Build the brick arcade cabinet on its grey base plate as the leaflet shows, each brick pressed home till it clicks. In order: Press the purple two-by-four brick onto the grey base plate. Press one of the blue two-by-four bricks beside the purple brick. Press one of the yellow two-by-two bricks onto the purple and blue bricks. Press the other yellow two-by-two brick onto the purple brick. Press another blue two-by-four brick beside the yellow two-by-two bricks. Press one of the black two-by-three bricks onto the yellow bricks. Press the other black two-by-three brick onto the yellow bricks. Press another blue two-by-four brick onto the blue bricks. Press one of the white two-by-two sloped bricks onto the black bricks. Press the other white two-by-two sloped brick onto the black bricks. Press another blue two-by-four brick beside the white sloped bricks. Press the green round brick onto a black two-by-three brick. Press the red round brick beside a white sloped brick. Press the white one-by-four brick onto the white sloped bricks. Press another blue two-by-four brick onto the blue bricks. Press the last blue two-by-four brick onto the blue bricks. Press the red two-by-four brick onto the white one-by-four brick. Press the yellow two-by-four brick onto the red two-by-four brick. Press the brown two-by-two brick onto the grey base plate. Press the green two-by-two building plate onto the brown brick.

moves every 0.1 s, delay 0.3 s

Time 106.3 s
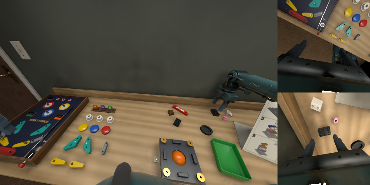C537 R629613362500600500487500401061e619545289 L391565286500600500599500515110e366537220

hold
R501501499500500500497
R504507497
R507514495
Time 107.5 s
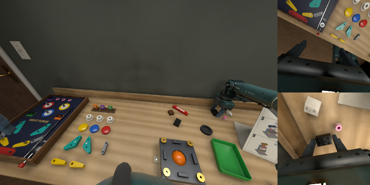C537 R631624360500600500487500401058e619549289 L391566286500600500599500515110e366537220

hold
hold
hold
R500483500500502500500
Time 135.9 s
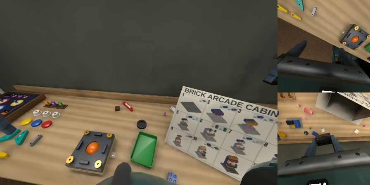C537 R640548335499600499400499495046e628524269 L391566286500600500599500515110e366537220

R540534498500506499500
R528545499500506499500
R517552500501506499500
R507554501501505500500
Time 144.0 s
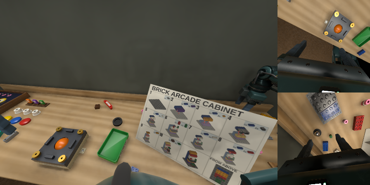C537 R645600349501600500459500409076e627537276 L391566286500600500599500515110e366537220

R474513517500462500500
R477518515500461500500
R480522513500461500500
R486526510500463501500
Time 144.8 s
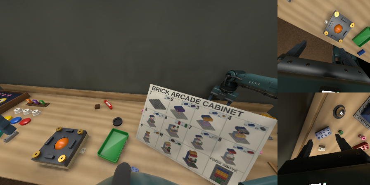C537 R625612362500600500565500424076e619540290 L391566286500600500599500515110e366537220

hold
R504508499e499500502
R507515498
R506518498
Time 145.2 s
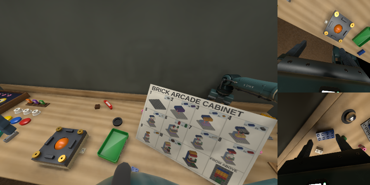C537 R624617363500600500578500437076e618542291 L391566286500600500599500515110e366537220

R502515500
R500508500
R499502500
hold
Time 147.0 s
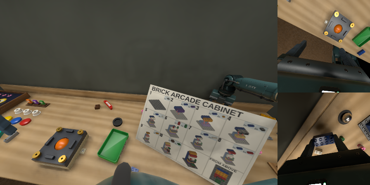C537 R627615362500600500572500431062e618542290 L391566286500600500599500515110e366538220

R538486461500532500500
R539493460500531500500
R539499460499530500500
R537503462499529500500
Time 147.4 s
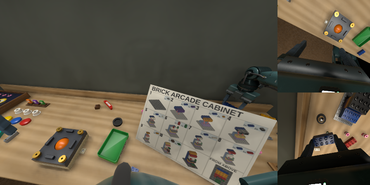C537 R639601349500600500535500407062e626538278 L391566286500600500599500515110e366538220

R527512472500522500500
R516519484500514499500
R507515494
R502506499500502500500
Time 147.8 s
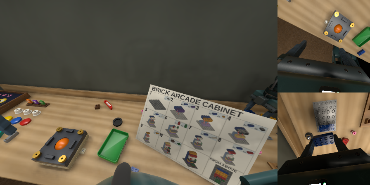C537 R654601333499600500493500400062e632541263 L391566286500600500599500515110e366538220

hold
hold
hold
hold
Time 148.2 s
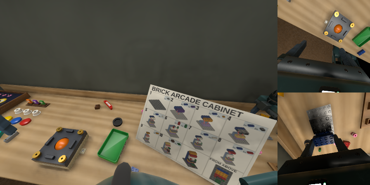C537 R657606330500600500484500401062e632542260 L391566286500600500599500515110e366538220

hold
hold
R499500501
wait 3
R500506499
R501511499
R501513499
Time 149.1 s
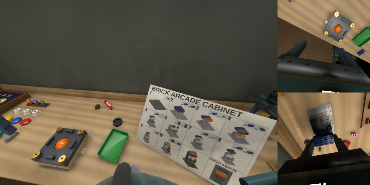C537 R657606331500600500485500401062e632542261 L391566286500600500599500515110e366538220

R502511500
R501508500
R500507500
R499509500
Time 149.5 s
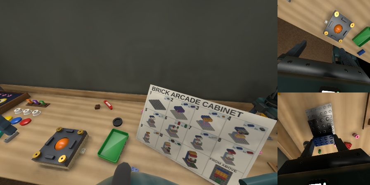C537 R657610330500600500484500401062e632542261 L391566286500600500599500515110e366538220

R500511500
R500514500
R500517500
R500515500
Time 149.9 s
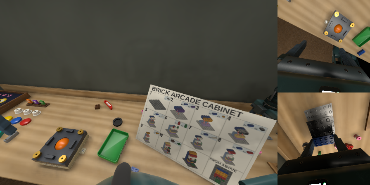C537 R658612331500600500484500401062e632542262 L391566286500600500599500515110e367538221

R500514500
R500508500
R500502500
R500501500
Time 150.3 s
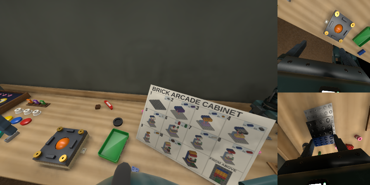C536 R658613331501600501484501401062e633542263 L392567286500600501599499515110e367538221

hold
hold
hold
R500501500499500500510
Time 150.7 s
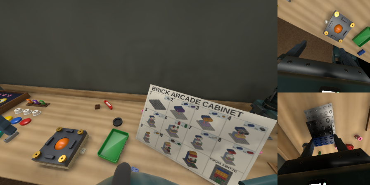C537 R658613331500600500484501401062e632542262 L391566286500600500599500515110e366538220

R500501500499500500509
hold
hold
hold
hold
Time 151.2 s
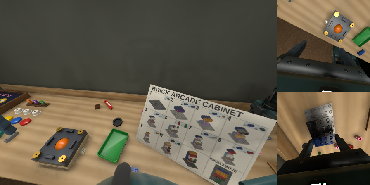C537 R657613331500600500484500401071e632542262 L391566286500600500599500515110e366538220

hold
hold
R500499499
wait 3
R500486500500505500500
R499473501500511500494
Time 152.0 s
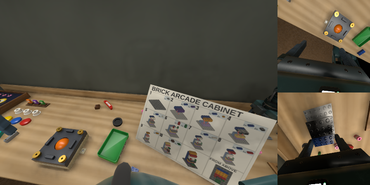C537 R658613330500600500484500401071e632542262 L391566286500600500599500515110e366538220

R492469504500522500500
R485475507500531500495
R479482511500536500500
R475489513500537500496
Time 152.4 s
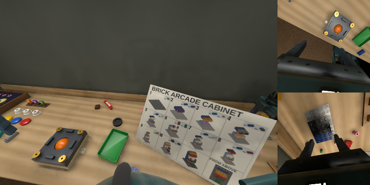C537 R657606331500600500474500404065e632542261 L391566286500600500599500515110e366538220

R472495514500537500500
R471499514500537500496
R471502513500537500500
R471503514500537500496
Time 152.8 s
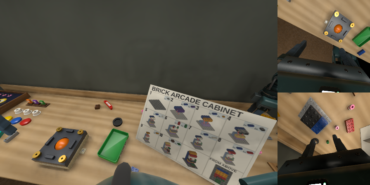C537 R648599336500600500429500429058e632541262 L391566286500600500599500515110e366538220

R471504514500537501500
R471505515500537501496
R472505514500537500500e494496514
R471505514500537500500e493495514
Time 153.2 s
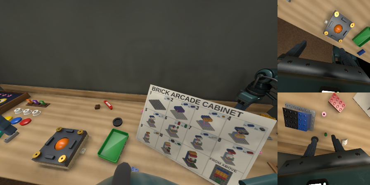C537 R635600341501600500403500475050e631541266 L391566286500600500599500515110e366538220

R471506514500537500500e493496516
R472507514500538500500
R473510514500537500500
R474513513500537500500
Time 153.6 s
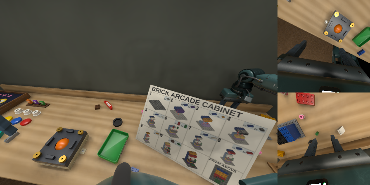C537 R623602347500600500404500528046e629540273 L391567286500600500599500515110e366537220

R476517512500537500500
R480521510501537500500
R486525507500535500500
R492525504500531500500
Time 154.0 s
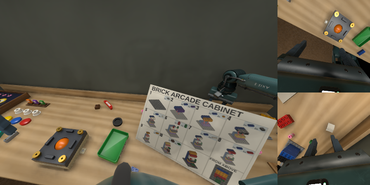C537 R612607353500600499432501574046e625539280 L391566286500600500599500515110e366538220

R496517502500520500500
hold
hold
hold
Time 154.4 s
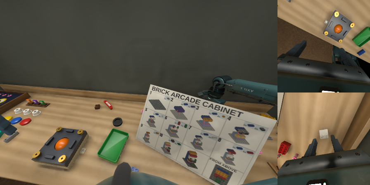C537 R606617356500600499474501596046e622541285 L391566286500600500599500515110e366538220

R500508500500500500497
R500516501
R500518500e497503505
R500514500e498500503
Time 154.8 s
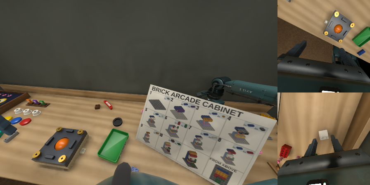C537 R606617356500600500476500597046e622542286 L391566286500600500599500515110e366538220

hold
R500502500
hold
R500500500500500501477
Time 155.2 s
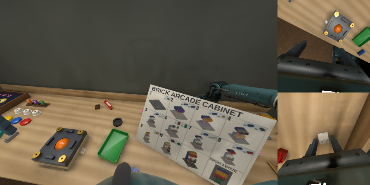C537 R606624356501600500476501597043e621543287 L391566286500600500599500515110e366537220

hold
hold
hold
hold
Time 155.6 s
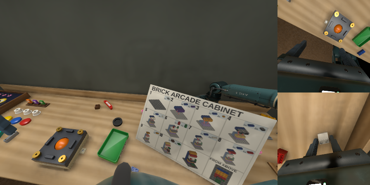C537 R606624356500600500476500597035e620543287 L391566286500600500599500515110e366537220

hold
R500485500500495500500
R501469500500489499500
R505462499501478500500
R509466496500468500500
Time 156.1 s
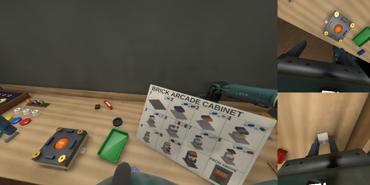C537 R606624356500600500476500597030e621543287 L391566286500600500599500515110e366537220

R517470493500463500500
R522475491500462500500
R527481490500461500500
R530487489500461499500
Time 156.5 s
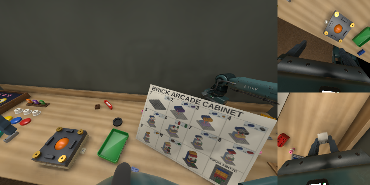C537 R608610355500600500449500586030e623540283 L391566286500600500599500515110e366538220

R532491488500461500500
R533494487500461500500
R533497487500461500500
R533498488500461499500
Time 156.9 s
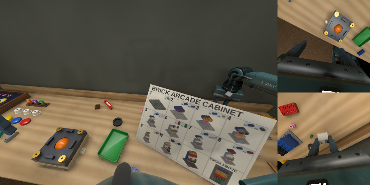C537 R619602351500600500411500545030e627539277 L391566286500600500599500515110e366537220

R533498488500461499500
R533498487500461500500
R533498487500461500500
R533499488500461500500
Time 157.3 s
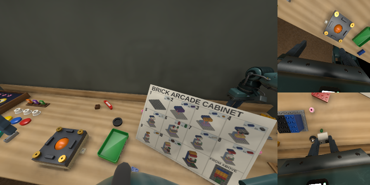C537 R633600346500600500400500490030e629540271 L391566286500600500599500515110e366537220

R533499488500461500500
R533500487500461500500
R534501487500461499500
R532504488500462499500
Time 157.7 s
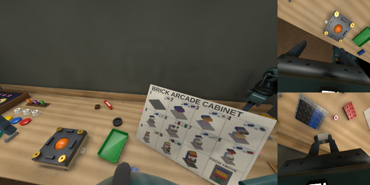C537 R647599340500600500421500438030e630541267 L391566286500600500599500515110e366538220

R523512492500470500500e499499502
R514519495500479500500e499500503
R507515498500489500500e500500502
hold
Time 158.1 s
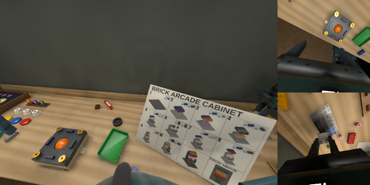C537 R661599335500600500465500406030e631541267 L391566286500600500599500515110e366538220

hold
hold
hold
hold
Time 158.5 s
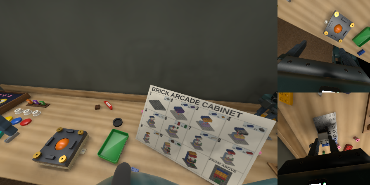C537 R665606333500600500485500401030e630542268 L391567286500600500599500515110e366538220

R499502500
R499504500
R499505500
R500505500
R500507500
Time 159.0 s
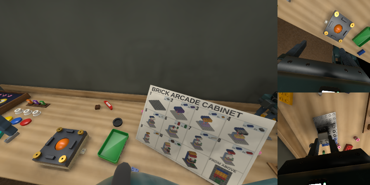C537 R665606333500600500484500401030e630542268 L391567286500600500599500515110e366538220

R500509500
R500510500
R500512500
hold
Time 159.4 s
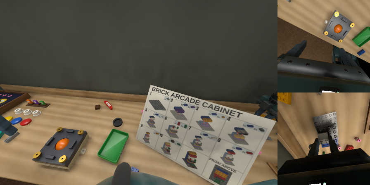C537 R665608334500600500484500401030e630542268 L391567286500600500599500515110e366538220

hold
R500506500
R500502500
R500501500
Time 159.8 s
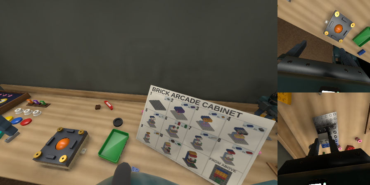C537 R665609334501600500484500401030e631543269 L392567286500600500599500515110e367538220

hold
hold
R500501500500499500510
R500501500500499500509
R500500500
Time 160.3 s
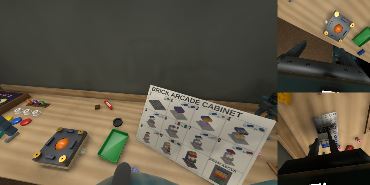C537 R665608333500600500484500401030e630543268 L391567286500600500599500515110e366538220

hold
hold
hold
R499482500500499500500
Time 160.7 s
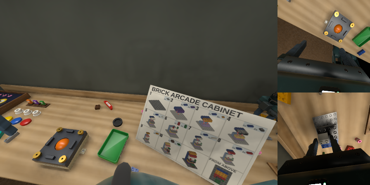C537 R665609333500600500485500401039e630543268 L391567286500600500599500515110e366538220

R496465501500498500500
R484459505500495500500
R471463510500491500500
R459474515500490500500
R452485518500490500503
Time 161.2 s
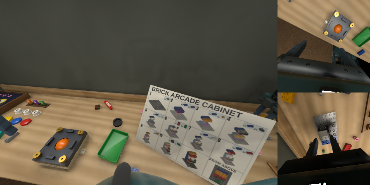C537 R664602334500600500486500401039e631541267 L391567286500600500599500515110e366538220

R449494519500490500500
R448499519500490500500
R447500518499490500500
R447500519500490500500
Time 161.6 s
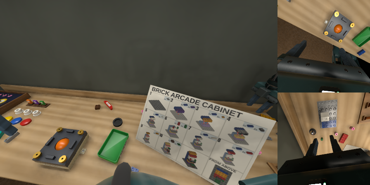C537 R648590339500600500500500400042e631540267 L391567286500600500599500515110e366538220

R448500519500490501500
R448501518500490501503e489494523
R448501518500490500500
R448499519500490500500
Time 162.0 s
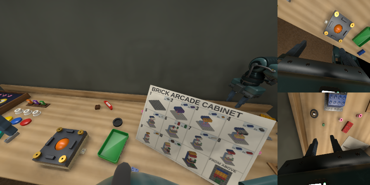C537 R626590347501600500515500401042e628540273 L391567286500600500599500515110e366538220

R447500519500490500500
R448500519500490501500
R448500519500490501500
R449500518500490500500
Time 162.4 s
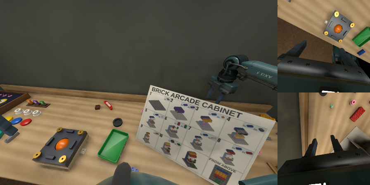C537 R604590355501600500529500404045e623538283 L391567286500600500599500515110e366538220

R447500517500490500500e473495528
R448501516500490500500
R447500514501490500500
R446501512500490500500
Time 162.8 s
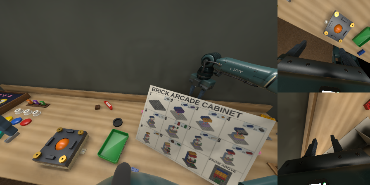C537 R582590363500600500543500410045e613537296 L391567286500600500599500515110e366538220

R446501511500490500500
R446501509500490500500
R445502507501490501500
R446504506501490501500
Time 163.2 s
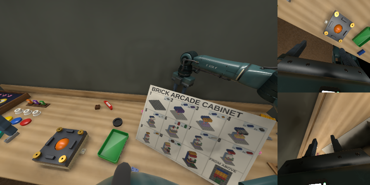C537 R559590369500600500556500417045e600536307 L391567286500600500599500515110e366538220

R447509505500490500500
R451514505500491500500
R466521503500493500500
R482524502500495500500
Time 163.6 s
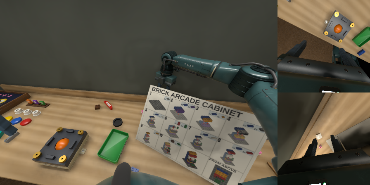C537 R536591372500600500567500426045e584536315 L391567286500600500599500515110e366538220

R495517501
hold
R500500500
hold
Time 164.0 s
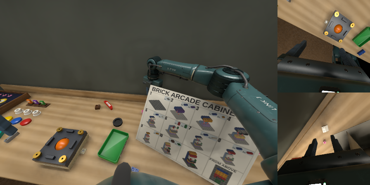C537 R521599374500600500575499434045e571540319 L391567286500600500599500515110e366538220

hold
hold
Re501491499
Re499483499
R500500500e497477499
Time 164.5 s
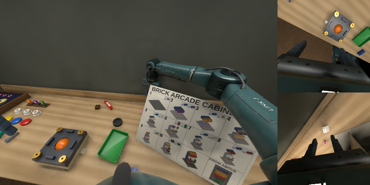C537 R520601374500600500575500434045e571541319 L391567286500600500599500515110e366538220

Re495478499
R500501499e494478498
Re492478498
Re491480498
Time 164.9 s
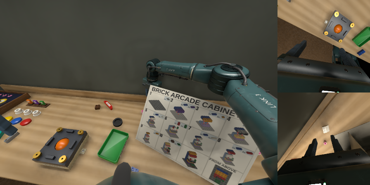C537 R520601374500600500575500434045e570536319 L391567286500600500599500515110e366538220

R501500500e489482499
Re489481497
Re486481497
Re487485497
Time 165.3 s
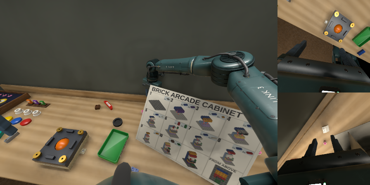C537 R520601374500600500575500434045e567527318 L391567286500600500599500515110e366538220

R500500500
hold
hold
hold
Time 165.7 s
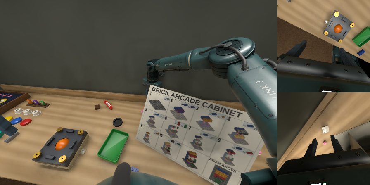C537 R520600374500600500575500434045e562519317 L391567286500600500599500515110e366538220

hold
R500511500
R501522500e503518506
R502530500499499500500e506526506
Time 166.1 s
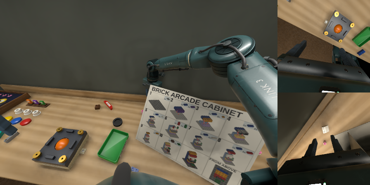C537 R520600374500600500575500434045e562519317 L391567286500600500599500515110e366538220

R502531501e506530506
R501529501500499500500e505528504
R501522501e506521501
R501513500
